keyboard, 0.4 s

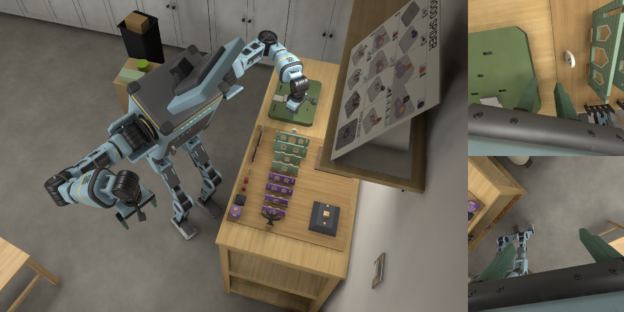R -339 1247 596, 0 100 0, -72 0 -69, 110. L 286 1517 1272, -1 100 0, -61 0 -79, 30. Base. Camera 1634, -1 83 56, 100 1 0

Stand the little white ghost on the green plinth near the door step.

L> d3 f2 s38 q15
